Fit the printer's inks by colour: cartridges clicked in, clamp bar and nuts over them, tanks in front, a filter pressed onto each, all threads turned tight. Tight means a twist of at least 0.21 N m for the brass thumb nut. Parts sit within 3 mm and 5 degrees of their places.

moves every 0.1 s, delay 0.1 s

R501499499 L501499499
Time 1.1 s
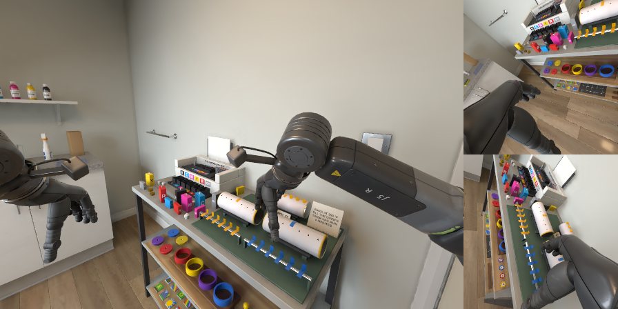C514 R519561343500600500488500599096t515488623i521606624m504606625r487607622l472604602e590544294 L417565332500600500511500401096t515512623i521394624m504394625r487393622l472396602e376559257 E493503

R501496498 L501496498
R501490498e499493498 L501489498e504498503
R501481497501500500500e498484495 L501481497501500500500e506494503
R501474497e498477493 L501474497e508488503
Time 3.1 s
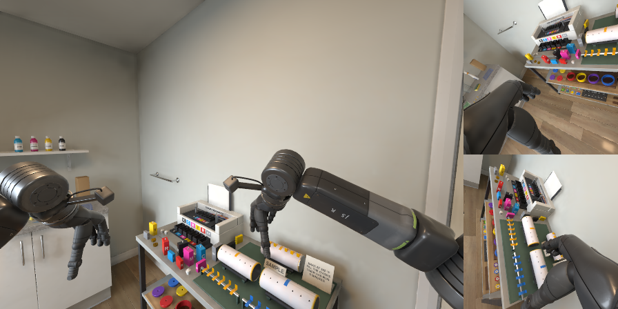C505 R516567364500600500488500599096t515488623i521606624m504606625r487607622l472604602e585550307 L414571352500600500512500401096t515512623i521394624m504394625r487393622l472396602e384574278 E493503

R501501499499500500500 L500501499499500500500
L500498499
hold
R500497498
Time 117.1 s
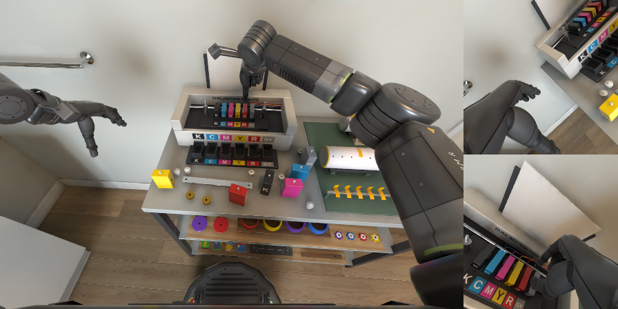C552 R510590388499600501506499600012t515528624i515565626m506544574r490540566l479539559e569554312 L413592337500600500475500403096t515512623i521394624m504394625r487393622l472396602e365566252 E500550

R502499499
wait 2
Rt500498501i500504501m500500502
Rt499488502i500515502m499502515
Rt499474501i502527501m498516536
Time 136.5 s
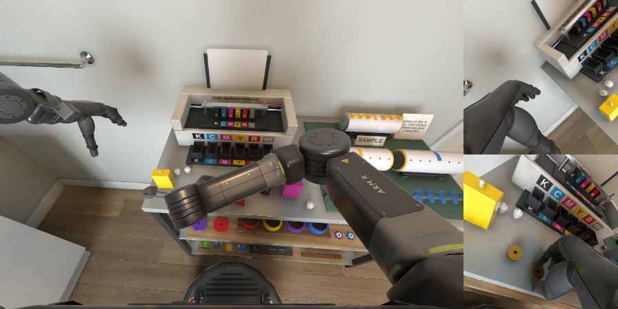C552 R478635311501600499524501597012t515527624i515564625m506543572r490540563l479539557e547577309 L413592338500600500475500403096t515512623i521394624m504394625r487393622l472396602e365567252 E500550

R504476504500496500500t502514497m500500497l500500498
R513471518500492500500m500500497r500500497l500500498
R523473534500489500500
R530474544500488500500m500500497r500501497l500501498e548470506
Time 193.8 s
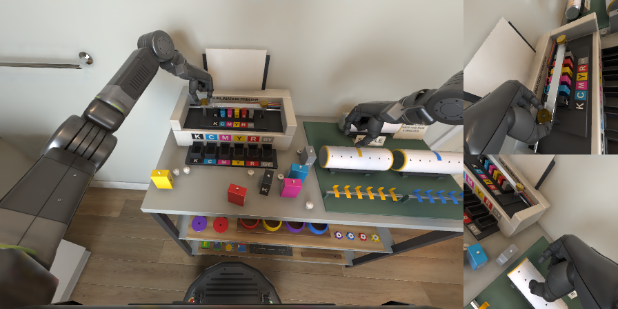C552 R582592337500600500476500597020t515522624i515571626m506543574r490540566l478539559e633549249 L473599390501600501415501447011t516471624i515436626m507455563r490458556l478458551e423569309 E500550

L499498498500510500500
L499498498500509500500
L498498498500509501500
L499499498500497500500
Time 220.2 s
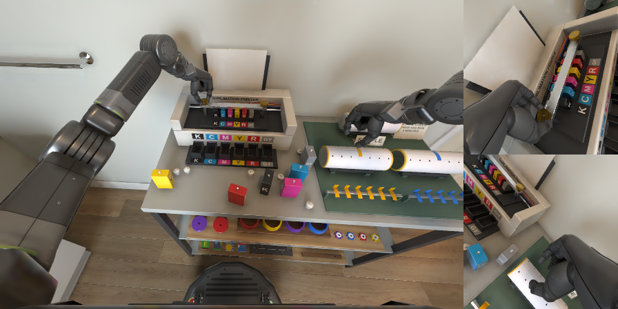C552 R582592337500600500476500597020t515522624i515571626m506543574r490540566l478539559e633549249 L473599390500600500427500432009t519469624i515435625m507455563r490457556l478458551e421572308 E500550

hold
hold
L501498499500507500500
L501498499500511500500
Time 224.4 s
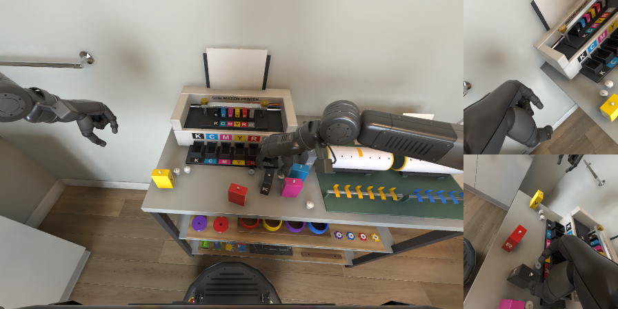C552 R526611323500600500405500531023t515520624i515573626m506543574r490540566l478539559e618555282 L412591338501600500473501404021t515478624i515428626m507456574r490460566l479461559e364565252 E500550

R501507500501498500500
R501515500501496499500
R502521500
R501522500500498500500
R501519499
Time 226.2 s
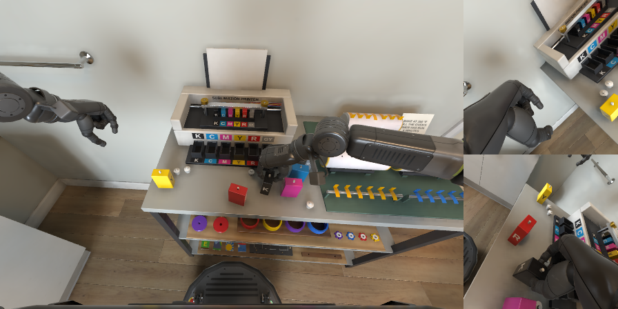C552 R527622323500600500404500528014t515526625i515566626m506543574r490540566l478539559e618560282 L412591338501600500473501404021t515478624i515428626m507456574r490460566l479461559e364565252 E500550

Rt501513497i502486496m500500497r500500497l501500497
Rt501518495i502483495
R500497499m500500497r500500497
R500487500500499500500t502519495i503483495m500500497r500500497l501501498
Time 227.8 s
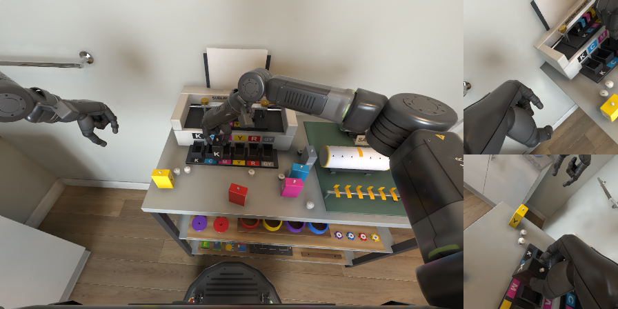C552 R484609350501600500400501508013t515527624i516565626m507545563r490542556l478542551e578557310 L413592338501600500473500404021t515478624i515428626m507456574r490460566l479461559e364566252 E500550

R454497529501494500500
R466502521501495501500
R481508512
R495508505501499500500
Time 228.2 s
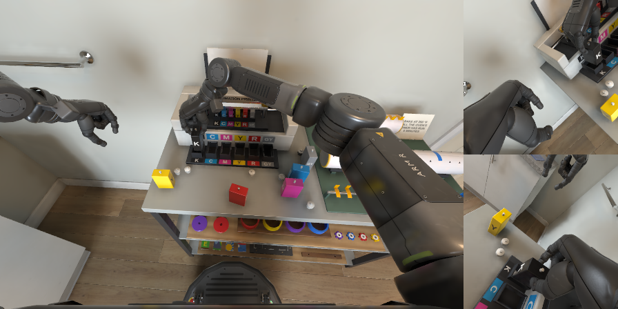C552 R468609360501600500400501500013t515527624i516565626m507545563r490543556l478542551e553559313 L413592338501600500473500404021t515478624i515428626m507456574r490460566l479461559e365566252 E500550

hold
hold
hold
hold
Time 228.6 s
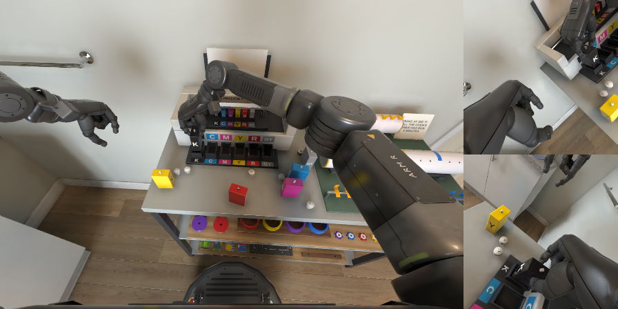C552 R467611361501600501400501500013t515527624i516565626m507545563r490543556l478542551e549560313 L413591338501600500473501404021t515478624i515428626m507456574r490460566l479461559e364566252 E500550

R500503499500502500500
R499507499500504500500e499500500
R500513499
R501516499
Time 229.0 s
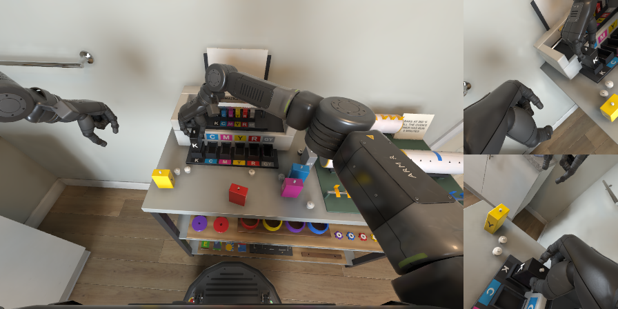C552 R466613361501600501400501503013t515527624i516565626m507545563r490543556l478542551e549561313 L413592338501600500473501404021t515478624i515428626m507456574r490460566l479461559e365566252 E500550

R501516498
R501511499
R501504499
R501501499
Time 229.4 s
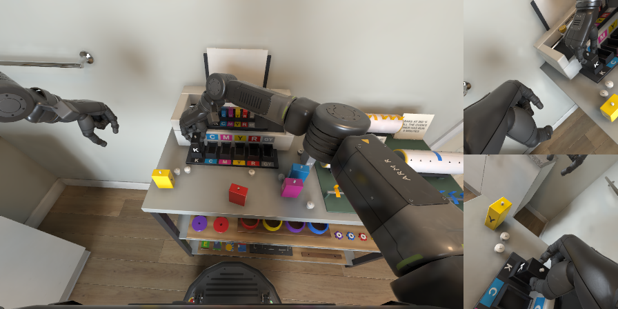C552 R466619361501600501400501504013t515527624i516565626m507545563r490543556l478542551e548564312 L413592338501600500473500404021t515478624i515428626m507456574r490460566l479461559e365566252 E500550

hold
hold
Rt501509498i501491498
R501498499t500501500i500500501
R501497499t500499500i500501500
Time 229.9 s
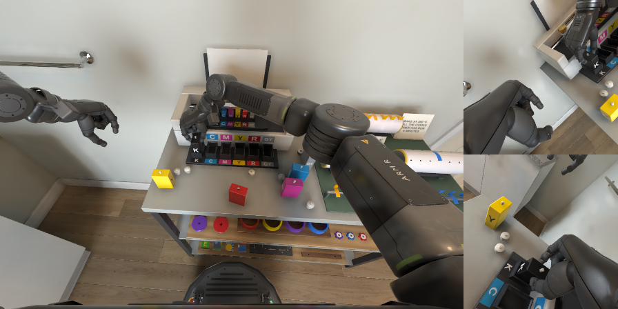C552 R466619361501600501400501504013t515527624i515565626m507545563r490543556l478542551e548564312 L413592338501600500473501404021t515478624i515428626m507456574r490460566l479461559e365566252 E500550

R501496499500501500500t500498500i500501500
R501491499500503500500t500498500i500502499
R502485498500506500500t500498500
R504483495500511500500t500494500i500507500m500499504r500498504l500499503
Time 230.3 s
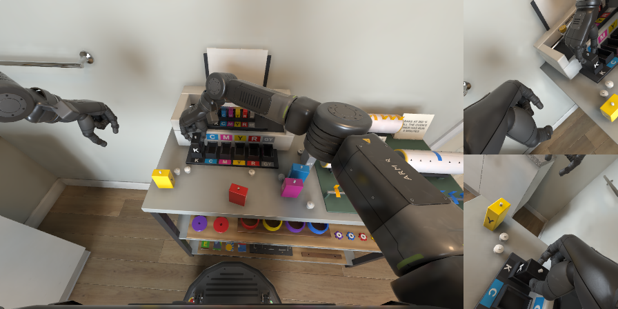C552 R466617361501600500400501506017t515524625i515567626m507545563r490543556l478542551e549563312 L413592338501600500473500404021t515478624i515428626m507456574r490460566l479461559e365566252 E500550

R508485491500516500500t500496500i500506500m500498507r500499503
R512490486500519501500m500498508r500498507l501498506e532481501
R515494481500520501500m500500506r500500504l500499503
R516497478500520500500m500501505r500500504l500500503
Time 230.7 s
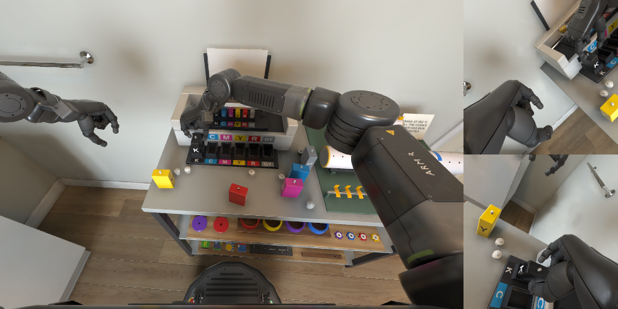C552 R469612357501600501404501527023t515520625i515573626m507543570r490541561l478540555e558558313 L413592338501600500473501404021t515478624i515428626m507456574r490460566l479461559e365566252 E500550

R516497477500521500500r500500502l500500502
R516497478499521500500r500500502
R516497478499521501500
R516498478499521501500r500499502l500500501
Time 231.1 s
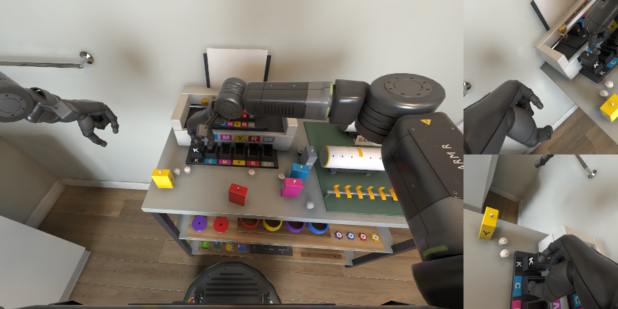C552 R475612349501600500415501552024t515520625i515573626m507544574r490541564l478540558e568550313 L413592338501600500473501404021t515478624i515428626m507456574r490460566l479461559e364566252 E500550

R517498478500521500500e512490497
R517497479500521500500e511492497
R516496479500521500500t500501500e507495498
R516497479499521500500l501499501e507496498
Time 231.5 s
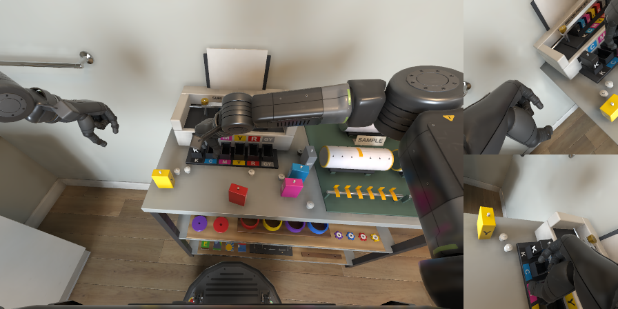C552 R481611341500600500433500574024t515520625i515573626m507544574r490540566l478540559e574546311 L413592338501600500473501404021t515478624i515428626m507456574r490460566l479461559e364566252 E500550

R516498479499521500500
R516497480500520500500
R515498479500520500500
R515497479500521500500
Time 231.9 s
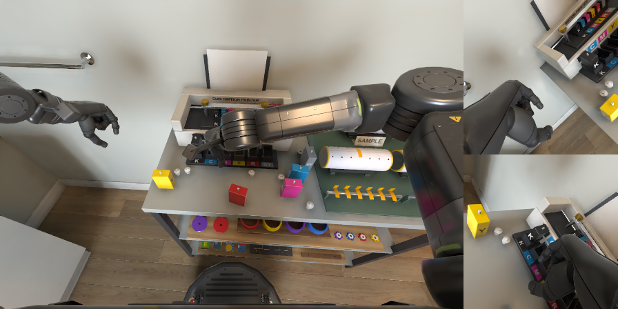C551 R487611333500600500455500590023t515521625i515573626m507544574r490540566l479539560e577546311 L413592339501600500473500404021t515478624i515428626m507456574r490460566l479461559e364566252 E500550

R516497479500521500500
R516497480500520500500e495498502
R516497480500520500500e492498502 Le499499499
R515498480500521500500e492500503
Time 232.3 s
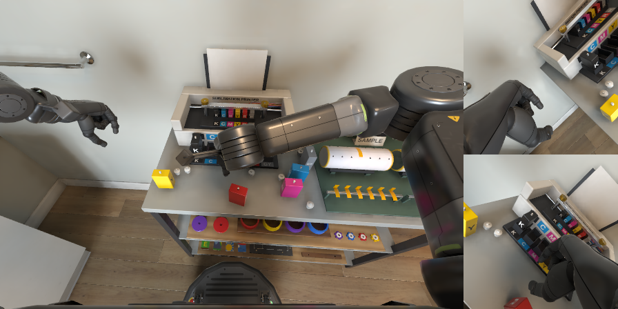C552 R493609325500600500482500598023t515521625i515573626m507544574r490540566l479539560e576545311 L413591338501600500473501404021t515478624i515428626m507456574r490460566l479461559e364565252 E500550

R515497479500521500500e491501503
R516499479499521500500
R516497480500520500500
R514498481500520500500e488497503
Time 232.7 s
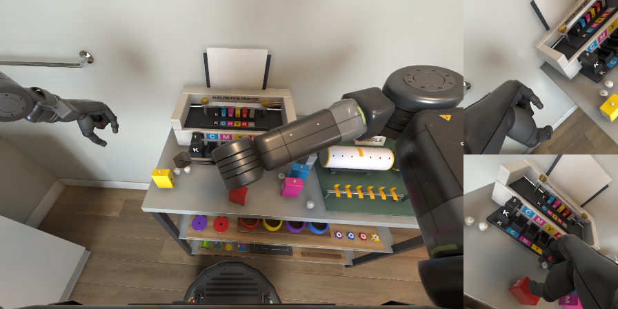C552 R499609318499600500510500599023t515521625i515573626m507544574r490540566l479539560e573546312 L413591338501600500473500404021t515478624i515428626m507456574r490460566l479461559e364565252 E500550

R512500483500519499500e484490503
R509504489500515499500e485494502
R504507494500510500500e490502502
R502506498499505500500
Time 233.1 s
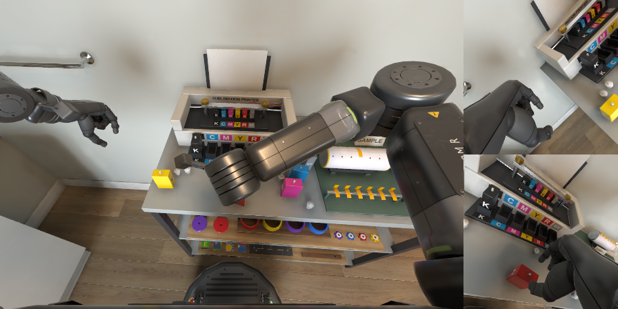C551 R503610312500600501532499595023t515521625i515573626m507544574r490540566l479539560e568545313 L413592339501600500473501404021t515478624i515428626m507456574r490460566l479461559e364565252 E500550

hold
hold
R501500500500500500500
hold
R501504500500499500500
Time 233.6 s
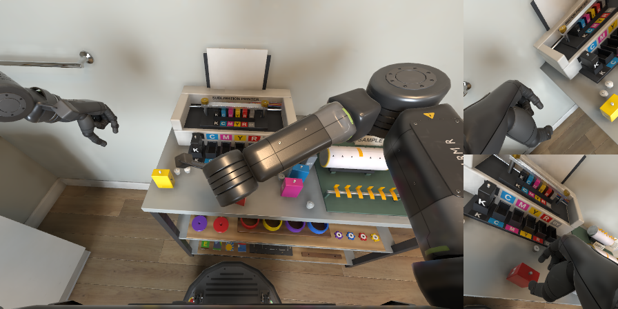C552 R503611312500600500535500594023t515521625i515573626m507544574r490540566l479539560e567546313 L413591338501600500473501404021t515478624i515428626m507456574r490460566l479461559e364565252 E500550

R500511500500497500500
R500518500500496500500
R501521500
R501520500
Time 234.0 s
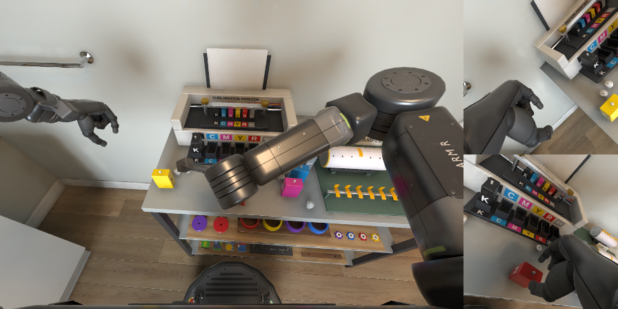C552 R503615312500600500533500595023t515521625i515573626m507544574r490540566l479539560e567548313 L413591338501600500473501404021t515478624i515428626m507456574r490460566l479461559e364565252 E500550

R501516500
R501511499
hold
hold
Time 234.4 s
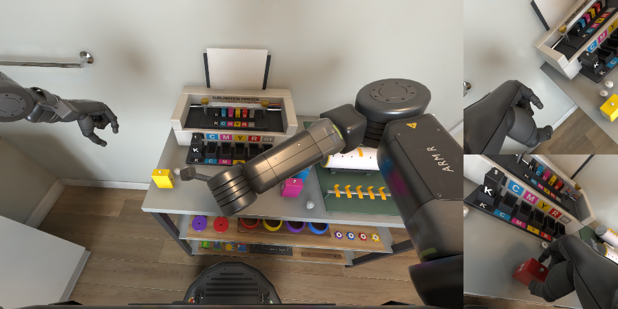C552 R503622313500600500532500595023t515521625i515573626m507544574r490540566l479539560e566553313 L413591338501600500473501404021t515478624i515428626m507456574r490460566l479461559e364565252 E500550

hold
Rt500503500i500496500
Rt500505500i500494500
Rt500505500i500494500
Rt500505500i500494500
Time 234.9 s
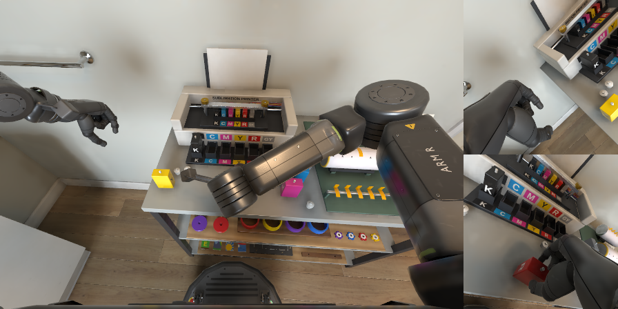C552 R503622312500600500532500595019t515523625i515571626m507544574r490540566l479539560e566553313 L413591338501600500473501404021t515478624i515428626m507456574r490460566l479461559e364565252 E500550

Rt500505500i500494500
Rt500505500i500498500
Rt500504499i500494498
Rt501510497i502488496m500500498r500500498l500500498
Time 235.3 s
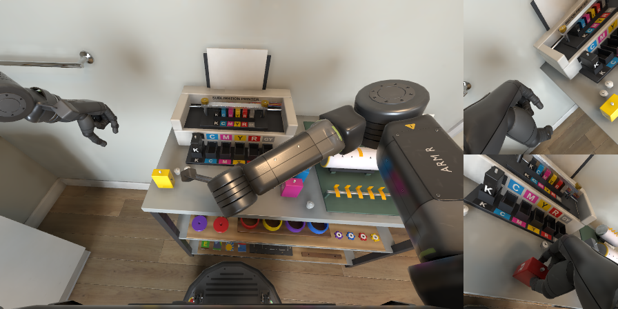C552 R503622313500600500532500595014t515527625i515567626m507544574r490540566l479539560e567553313 L413591338501600500473501404021t515478624i515428626m507456574r490460566l479461559e364565252 E500550

Rt501516495i503482494m500500497r500500497
Rt501518495l501500497
R501498500500499500500t501518495i502483495m500500497r500500497l501501497
R501491500500497500500m500500497r500500497e499491499
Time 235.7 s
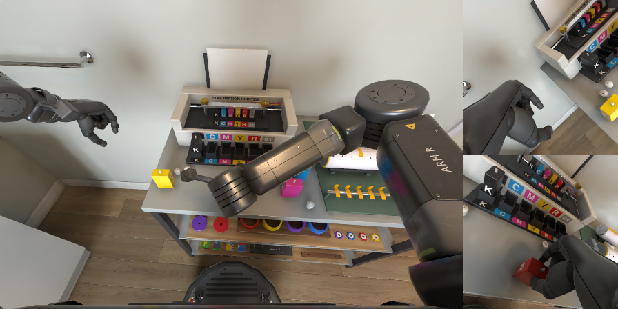C552 R503622312500600500532500595012t515527624i516565625m507544571r490540563l479539558e567553313 L413592338501600500473501404021t515478624i515428626m507456574r490460566l479461559e364565252 E500550

R501484500500495500500m500500497l500500498e503486499
R501478499500489500500m500500497r500500497l500500498e509480498
R501477500500484500500
R502478504500481500500t502518495m500500497r500501497l500501498
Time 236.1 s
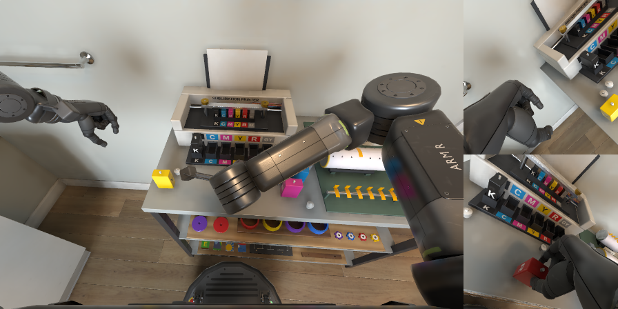C552 R503618313500600500525500597012t515527624i515565625m507544568r490540560l479540555e568549313 L413592338501600500473501404021t515478624i515428626m507456574r490460566l479461559e364565252 E500550

R504482509500480500500
R506489514500479500500m500500497l500501498
R508494518500479501500r499501498
R509497521500480501500e532491487
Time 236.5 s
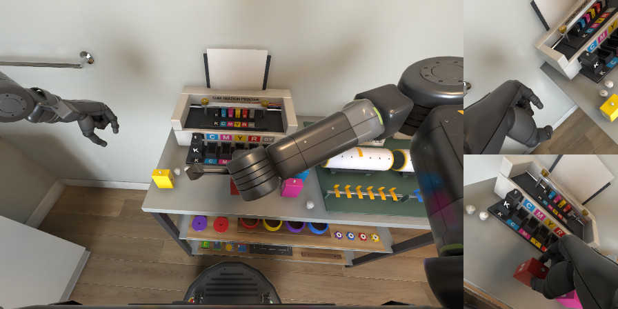C552 R504611316501600500498500600012t515527624i515565625m507544565r490541558l479541552e578542310 L413592338501600500473501404021t515478624i515428626m507456574r490460566l479461559e364565252 E500550

R509497523500480500500m500501499l500501499 Le500498500
R508497523500480500500
R508496523500480500500r500502499
R509499522500480500500
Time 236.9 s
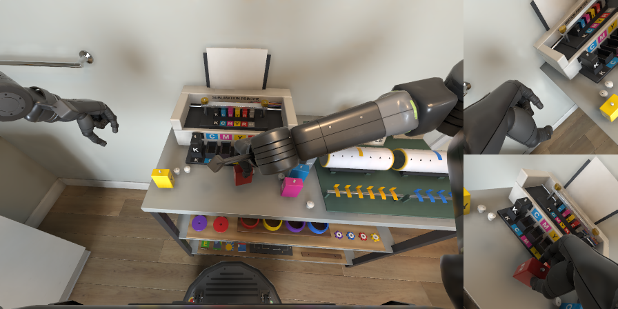C552 R506610325501600500471501596013t515527624i515565625m507545563r490542556l478542551e590538305 L413591338501600501473501404021t515478624i515428626m507456574r490460566l479461559e364565252 E500550

R509497522500479501500
R509497522500479501500
R509498521500480500500
R508498520500480500500
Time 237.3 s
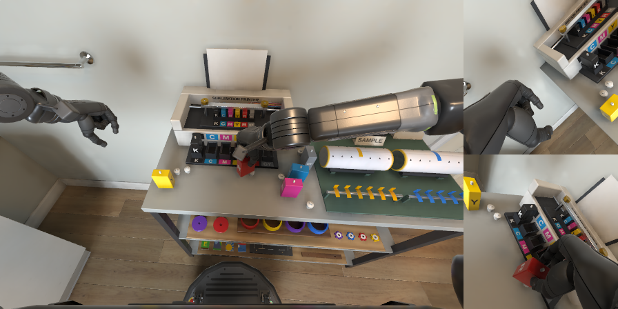C552 R510610334500600499446501584013t515527624i515565625m507545563r490543556l478542551e598538300 L413592338501600500473501404021t515478624i515428626m507456574r490460566l479461559e364565252 E500550

R507497519500479500500
R507497518501479501500
R508497518501480501500
R508497518501480500500
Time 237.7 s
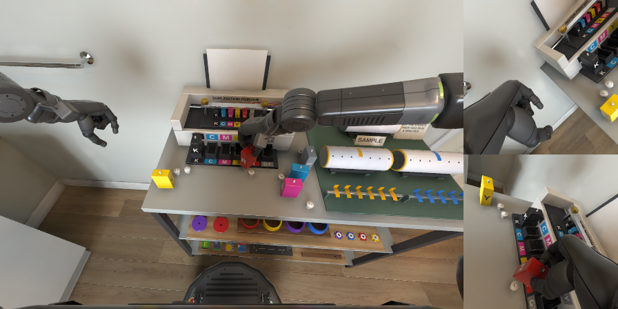C552 R512610341501600499425501566013t515527624i515565625m507545563r490543556l478542551e600536298 L413592338501600500473501404021t515478624i515428626m507456574r490460566l479461559e364565252 E500550

R508498518500480500500e497508503
R507498518500479500500
R507498518500479500500
R507497518501479500500
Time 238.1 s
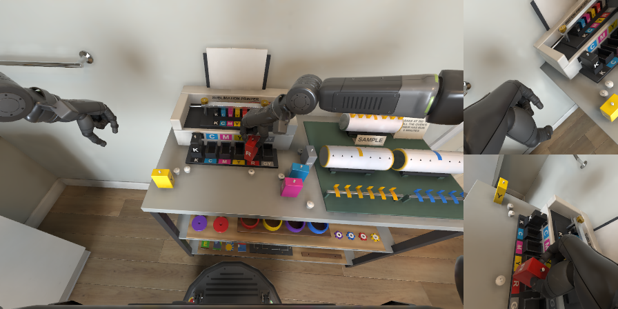C552 R515608349501600499410501544013t515527624i515565625m507545563r490543556l478542551e599539299 L413591338501600500473500404021t515478624i515428626m507456574r490460566l479461559e364565252 E500550

R507498517500480500500
R506500515500480500500
R505502511500481500500
R503505506501485500500
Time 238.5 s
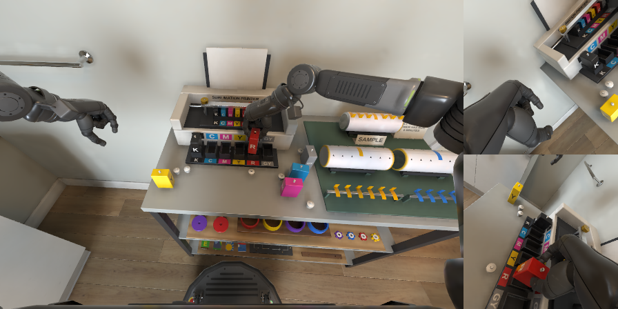C552 R517608356501600499402501518013t515528624i515565625m507545563r490543556l478542551e596547302 L413591338501600500473501404021t515478624i515428626m507456574r490460566l479461559e364565252 E500550

R502506501501489500500e492507504
R501505499e495503502
Re498500501
R501500499500500500500
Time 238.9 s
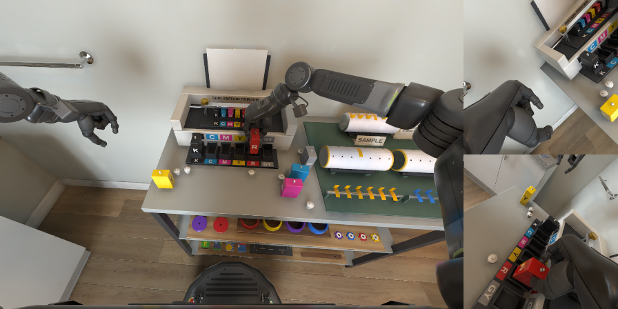C552 R518611358501600500400501502013t515528624i515565625m507545563r490543556l478542551e593551304 L413592338501600500473501404021t515478624i515428626m507456574r490460566l479461559e364565252 E500550

hold
hold
hold
R502503499500501500500
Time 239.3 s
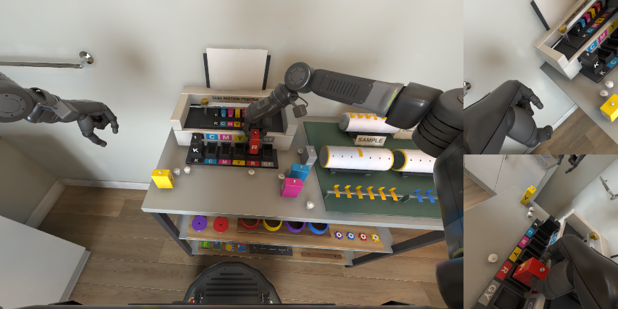C552 R518611358501600500400501502013t515528624i515565625m507545563r490543556l478542551e593551304 L413592338501600500473500404021t515478624i515428626m507456574r490460566l479461559e364565252 E500550

R503508499500503500500
R503514498
R502516499
R501515499
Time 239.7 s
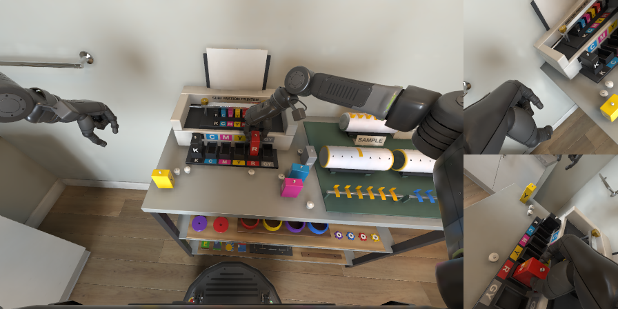C552 R518614358501600499400501504013t515528624i515565625m507545563r490543556l478542551e593552304 L413592338501600500473501404021t515478624i515428626m507456574r490460566l479461559e364565252 E500550

R500510499
R500505499
hold
hold
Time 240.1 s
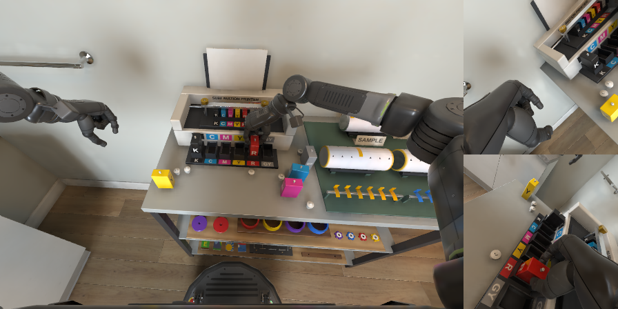C552 R518619358501600499400501504013t515528624i515565625m507545563r490543556l478542551e593555304 L413592338501600500473500404021t515478624i515428626m507456574r490460566l479461559e364565252 E500550

hold
R501498499t501509498i501491498
Rt500501500i500499500
R501497499t500499500i500501500
R501496499t500498500i500501500
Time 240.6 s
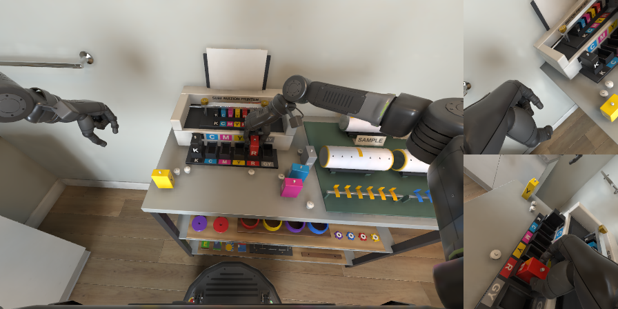C552 R518619358501600499400501504014t515527625i515566626m507545563r490543556l478542551e592555304 L413592338501600500473500404021t515478624i515428626m507456574r490460566l479461559e364565252 E500550

R501490499501503500500t500498500i500502500
R501484498502506500500t500498500i500502500e507485497
R502478497504511499500t500495500i500506500m500499504r500498504l500499503
R502476496505516498500m500498507
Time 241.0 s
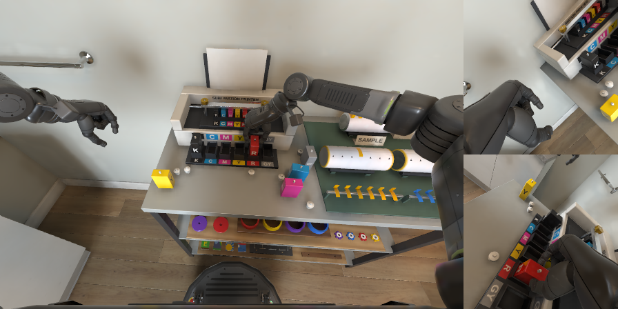C552 R518616358501600501400501508017t515524625i515568626m507545563r490543556l478542551e594553303 L413592338501600500473500404021t515478624i515428626m507456574r490460566l479461559e364565252 E500550

R505479492506520497500t500497500m499498508r500498507l501498506
R508486486506521497500m499500506r500500504l500499503
R513493480507520497500m499501504r500500504l500500503
R515497476506520498500m500500502r500500502l500500502
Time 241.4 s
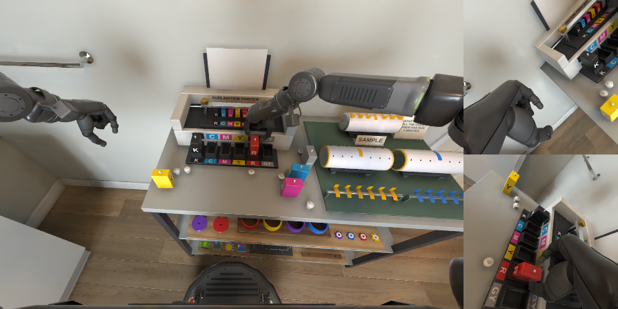C552 R520609355506600507405503531023t515520625i515573626m506543571r490541562l478540556e600541299 L413591338501600500473501404021t515478624i515428626m507456574r490460566l479461559e364565252 E500550

R516499474506520498500m500500502r500500502
R515500474506521498500r500500502
R515500475506521497500l501500501
R515500476506521497500r500499501e511501491
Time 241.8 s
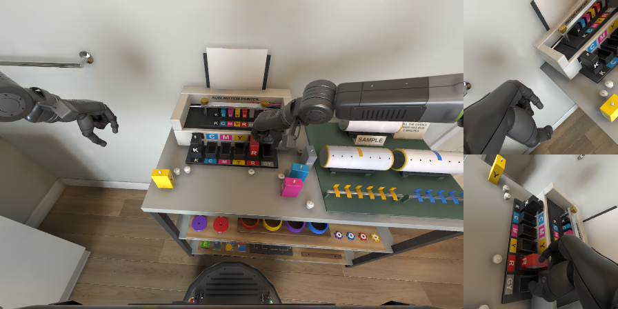C552 R525608346512598514417502556023t515520625i515574626m506543573r490541564l478540558e606533293 L413591338501600500473501404021t515478624i515428626m507456574r490460566l479461559e364565252 E500550

R515499478506521497500r500499501e508503494
R514499479505521496500l500499501e502503499
R513500480504521495500e496502504
R512500481503520494500e491499508
